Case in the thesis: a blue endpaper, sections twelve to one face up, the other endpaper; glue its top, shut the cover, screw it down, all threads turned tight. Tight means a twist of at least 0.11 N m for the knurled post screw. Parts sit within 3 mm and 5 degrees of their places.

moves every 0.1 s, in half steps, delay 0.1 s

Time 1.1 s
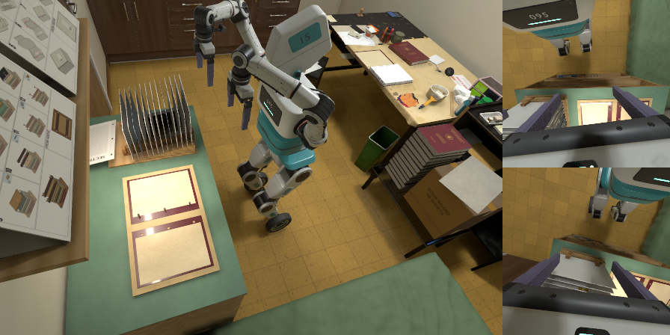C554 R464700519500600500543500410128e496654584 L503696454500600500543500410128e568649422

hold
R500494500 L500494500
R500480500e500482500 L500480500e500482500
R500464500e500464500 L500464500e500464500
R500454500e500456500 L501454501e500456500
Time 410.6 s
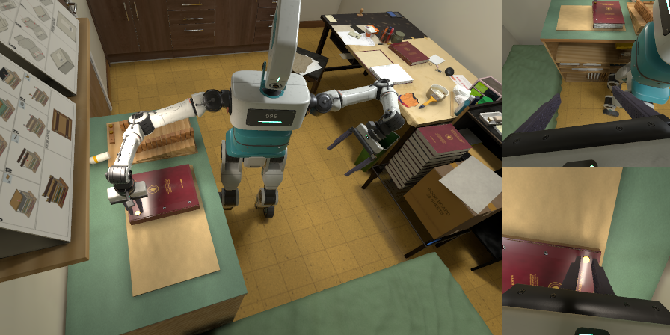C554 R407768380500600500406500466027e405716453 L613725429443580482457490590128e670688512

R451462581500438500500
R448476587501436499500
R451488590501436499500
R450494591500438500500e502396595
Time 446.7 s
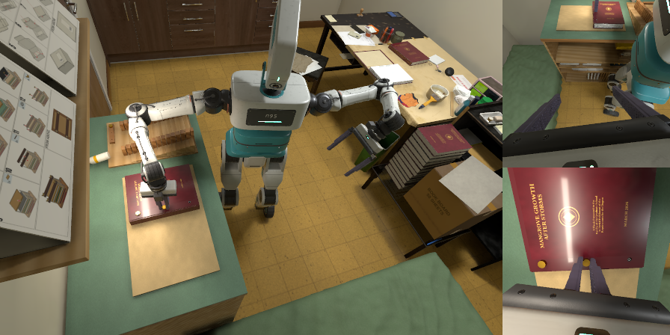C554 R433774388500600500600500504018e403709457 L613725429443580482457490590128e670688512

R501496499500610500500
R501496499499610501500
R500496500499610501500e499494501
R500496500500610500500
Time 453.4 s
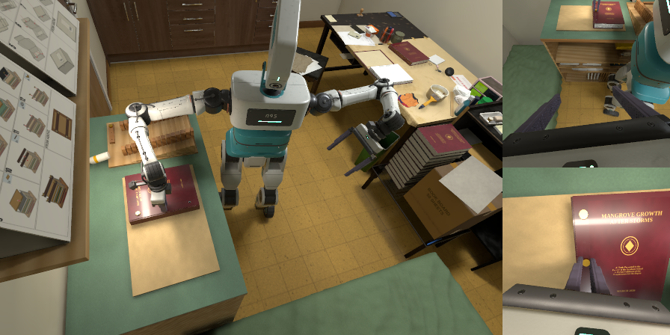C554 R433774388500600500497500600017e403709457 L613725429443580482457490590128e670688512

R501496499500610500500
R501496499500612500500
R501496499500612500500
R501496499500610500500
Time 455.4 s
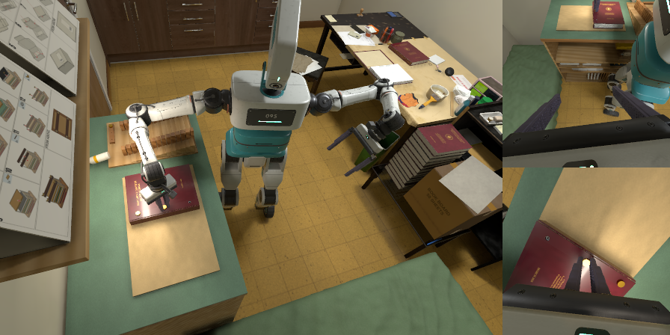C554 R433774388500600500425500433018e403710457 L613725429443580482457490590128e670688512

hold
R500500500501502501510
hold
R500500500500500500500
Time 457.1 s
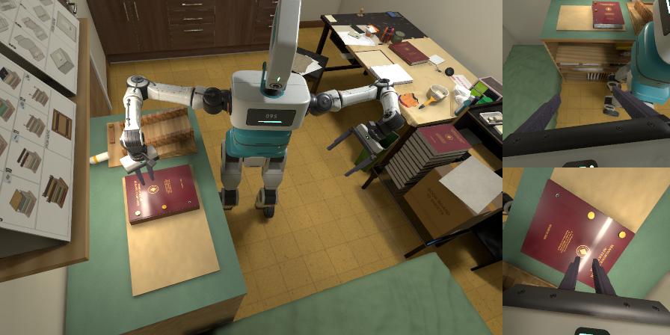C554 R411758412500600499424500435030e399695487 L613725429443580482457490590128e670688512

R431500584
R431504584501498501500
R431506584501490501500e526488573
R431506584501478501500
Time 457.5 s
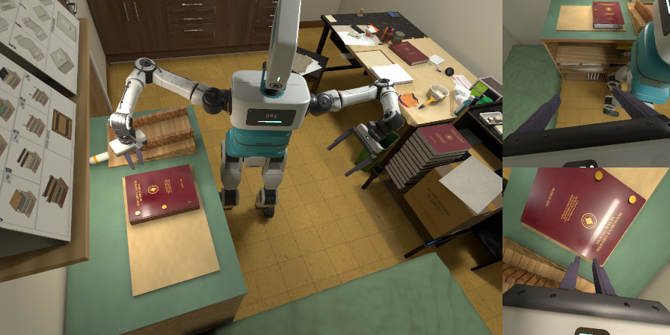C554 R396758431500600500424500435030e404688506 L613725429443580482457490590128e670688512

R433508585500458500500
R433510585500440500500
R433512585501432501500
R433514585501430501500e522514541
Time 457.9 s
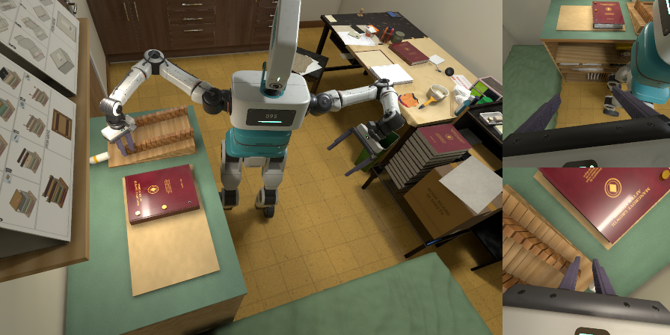C554 R382760450500600499447499415030e410688520 L613725429443580482457490590128e670688512

R436514585501432501500
R434516587501432501500
R434516587501430501500
R436518585501430501500
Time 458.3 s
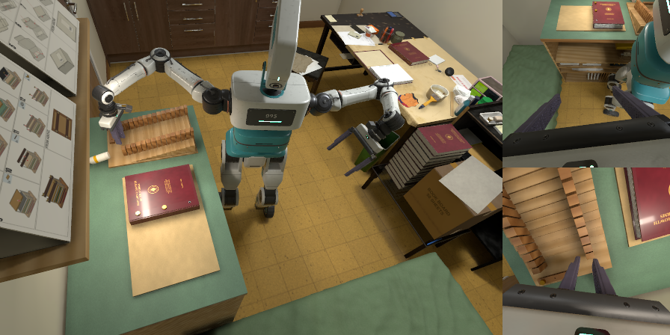C554 R368763469500600499495499400030e415691528 L613725429443580482457490590128e670688512

R436518585501432501500
R436518585501432501500
R436520585501432501500
R439520583501432501500
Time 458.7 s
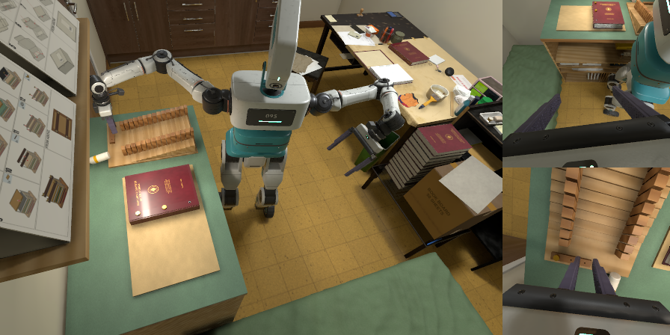C554 R354767488501600499545499411030e416694530 L613725429443580482457490590128e670688512

R448516570501444501500
R461512551501458501500
R479506527500476503500
hold
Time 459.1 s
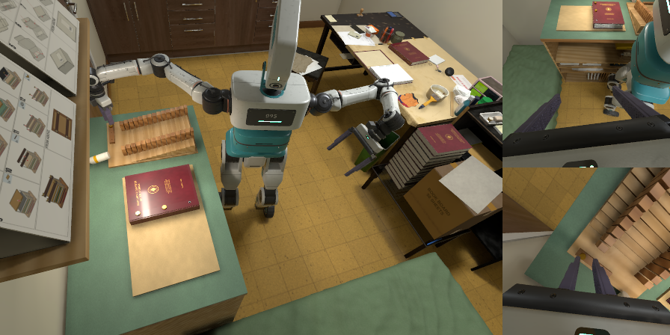C554 R343771504501600499577499437030e414698527 L613725429443580482457490590128e670688512

hold
hold
R499520499503500500500
R499540499
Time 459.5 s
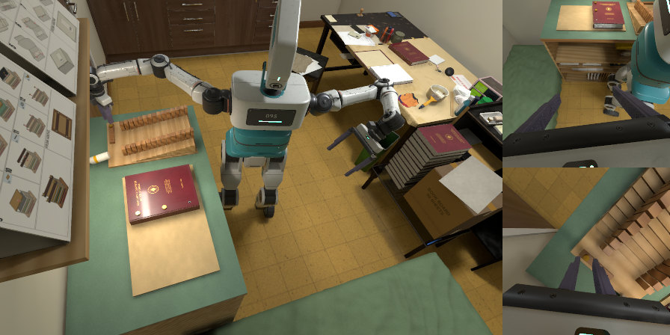C554 R342771505500600499580500439030e414698528 L613725429443580482457490590128e670688512

R497546497
R500542500
R500526500
hold
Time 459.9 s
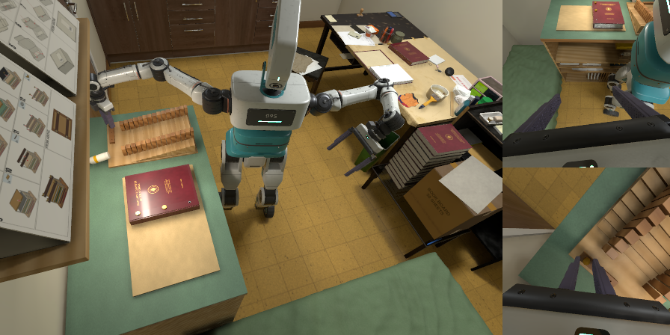C554 R342780505500600500580500440030e413702526 L613725429443580482457490590128e670688512

hold
R501498499500500500470
hold
R500500500
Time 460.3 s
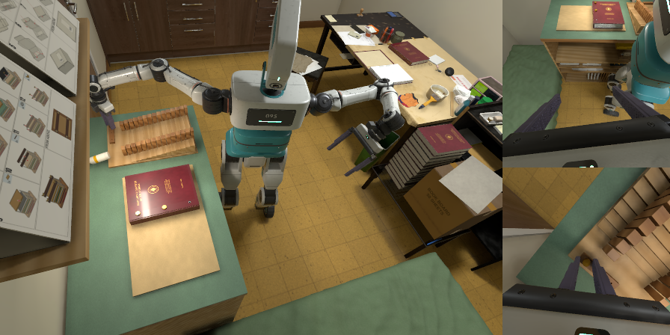C554 R342781505500600501580500440030e413703526 L613725429443580482457490590128e670688512

hold
hold
hold
hold
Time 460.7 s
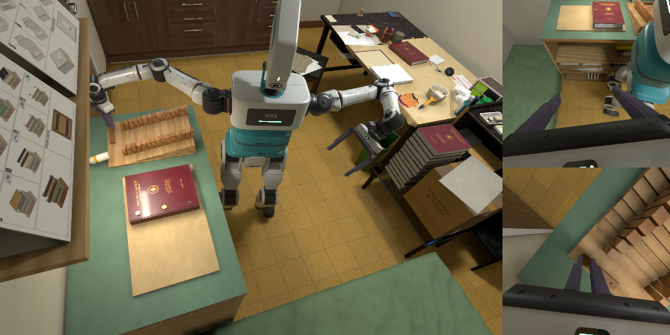C554 R342781505500600501580500439018e413703526 L613725429443580482457490590128e670688512

hold
R500486500
R500470500500498500500
R503458497500490500500
R508454491500480500500
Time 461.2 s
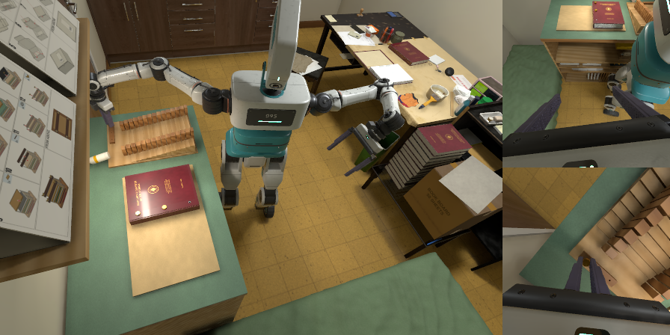C554 R342777505500600501581500441018e413701527 L613725429443580482457490590128e670688512

R518458484500470500500
R525466477500464500500
R528472471500462500500
R531476469500462500500
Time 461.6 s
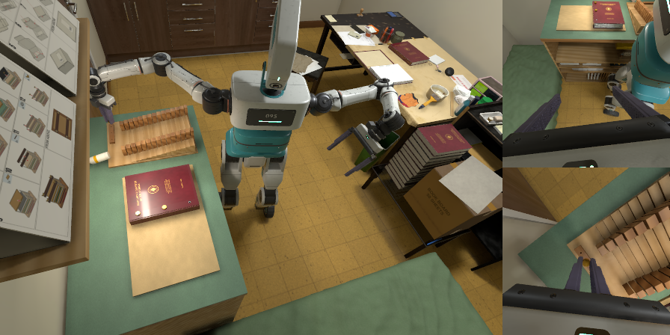C554 R346768501499600501592501461018e415697529 L613725429444580482457490590128e670688512

R532480470500462500500
R532482470499462499500
R535484467499462499500
R535486467501464499500
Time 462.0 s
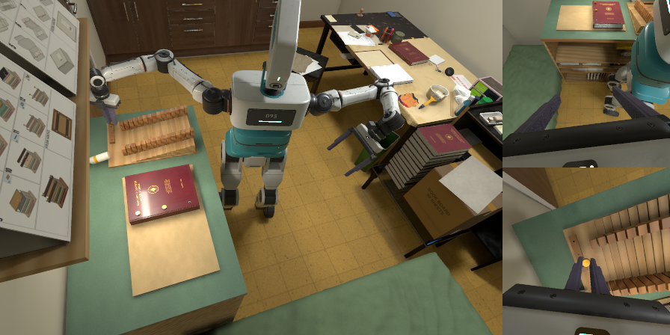C554 R353764494499600500599501490018e418695532 L613725429444580482457490590128e670688512

R535486467501462499500
R535488467499462499500
R535490467499462499500
R535490467500462500500
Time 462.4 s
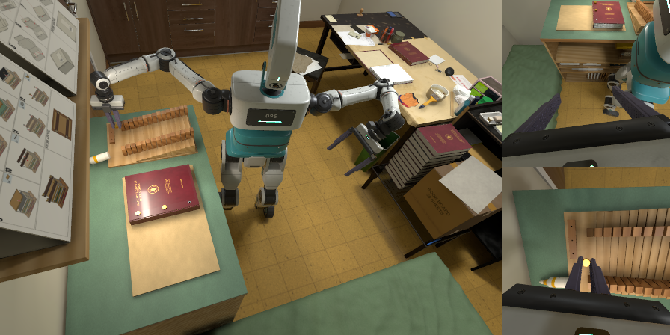C554 R361761486499600500598501518018e419693534 L613725429444580482457490590128e670688512

R535492467500462500500
R535492467499462499500
R535492467499462499500
R536492466500462500500
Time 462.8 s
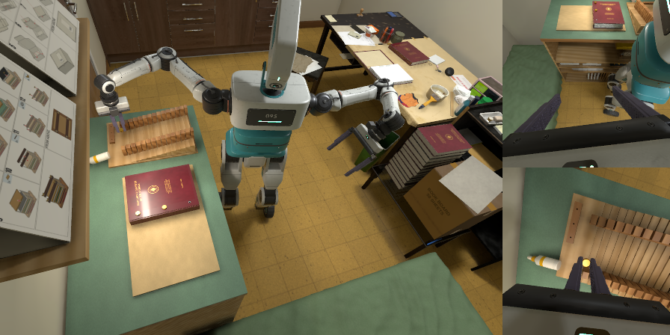C554 R368759479499600500589501546018e420693534 L613725429443580482457490590128e670688512

R536494466500462500500e496506496
R536494466499462499500
R535496467500464497500
R535496467501464499500
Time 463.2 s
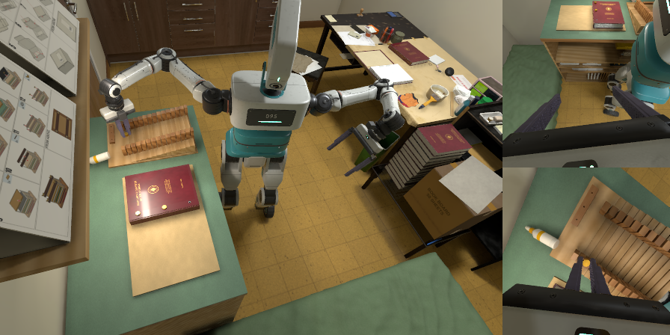C554 R376758471499600500571501570018e419693534 L613725429444580482457490590128e670688512

R536496466500462500500
R536496466499462499500
R538496467499462499500
R538498467500462500500
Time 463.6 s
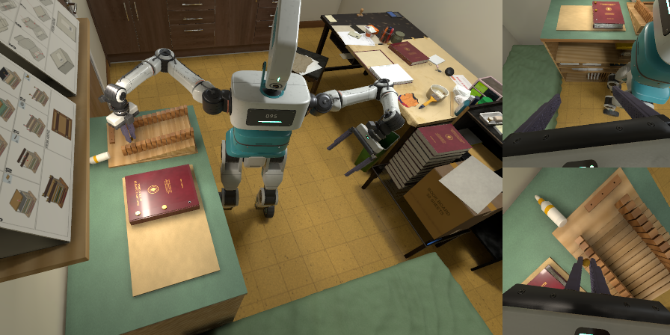C554 R384757464500600500549500587018e418693532 L613725429443580482457490590128e670688512

R535498467500462500500
R535498467500462500500e486510483
R536498466500462500500
R534500469499464499500
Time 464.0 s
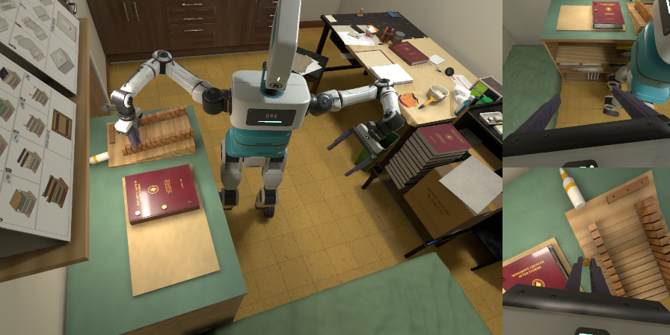C554 R392756456499600500521500598018e415694529 L613725429443580482457490590128e670688512

R521500481499478499500
hold
hold
R500500500
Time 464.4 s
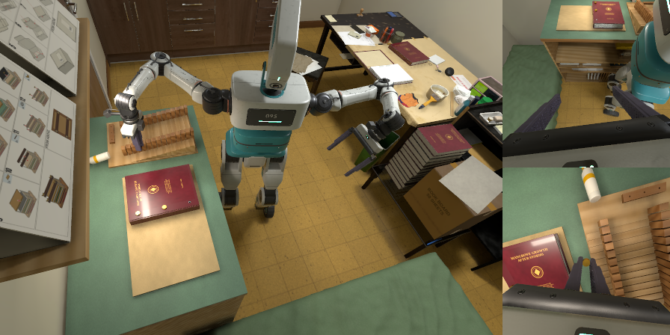C554 R396756453500600499508501600018e413694527 L613725429443580482457490590128e670688512

R503500497500498500500
R517500486500484500500
R531500474500470500500
R536500469501464501500
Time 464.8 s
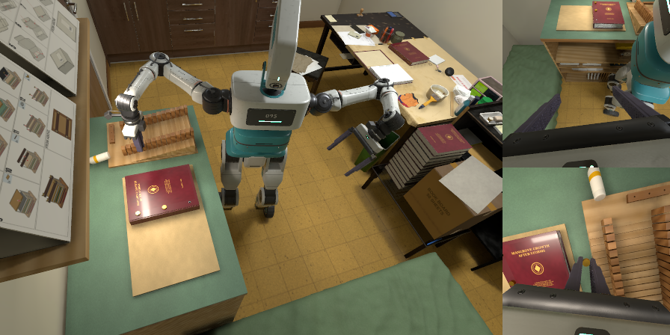C554 R398756451500600499499501600018e413695526 L613725429443580482457490590128e670688512

R536500466500462500500
R536502466499462499500
R538502467499462499500
R538502467500462500500e481512465
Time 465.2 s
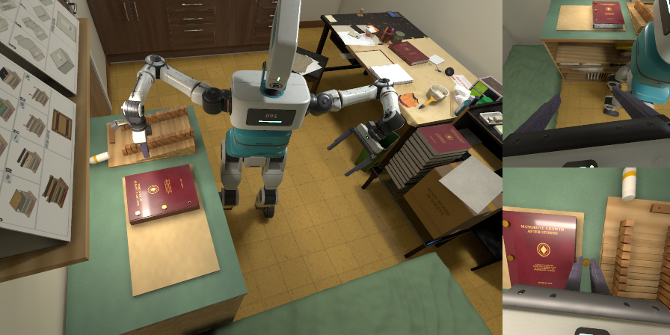C554 R406756443500600499471501596018e409695520 L613725429443580482457490590128e670688512

R538502467500462500500
R535502467500462500500
R535502467500462500500
R538502467499462499500
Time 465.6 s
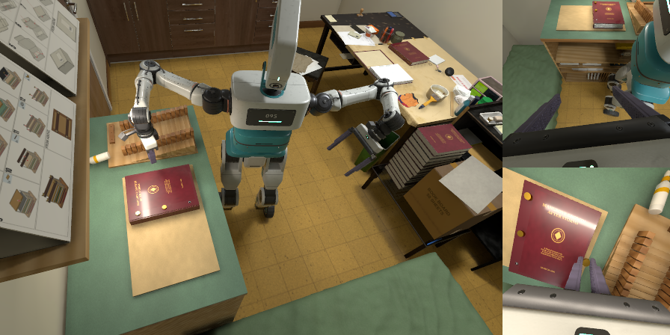C554 R414757436500600499444500583018e405696512 L613725429443580482457490590128e670688512

R538504467499462499500
R538504467500462500500
R536504466500462500500
R535504467500462500500
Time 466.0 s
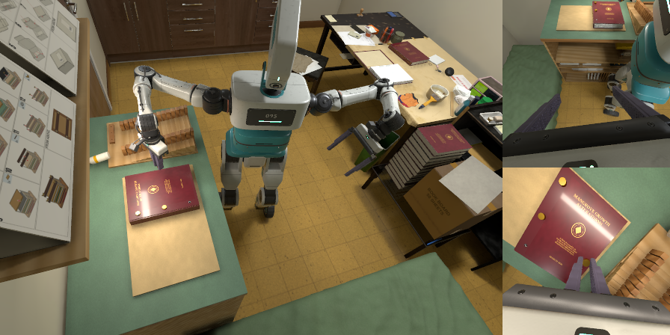C554 R422758429500600499423501563018e402697503 L613725429443580482457490590128e670688512

R536504469500462500500
R538506467499462499500
R538506467499462499500
R536506469500462500500
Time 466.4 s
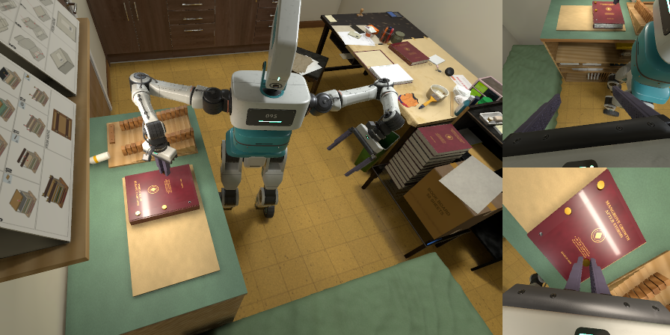C554 R430759421500600499408501538018e399698492 L613725429443580482457490590128e670688512

R536506469500462500500
R536506469500464500500
R536506469500464500500
R538506467500462500500
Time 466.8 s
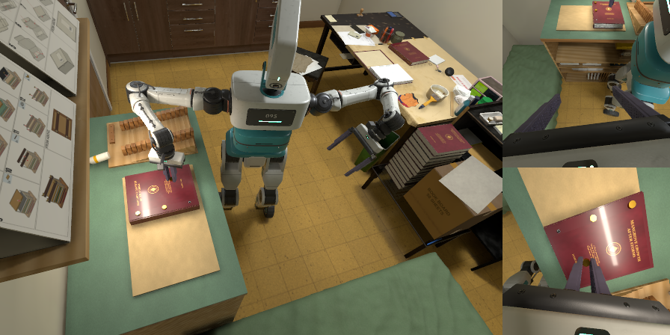C554 R438760414500600500401500510018e399700480 L613725429443580482457490590128e670688512

R538506467499462499500
R536508469499462499500
R536508469500462500500
R536508469500462500500
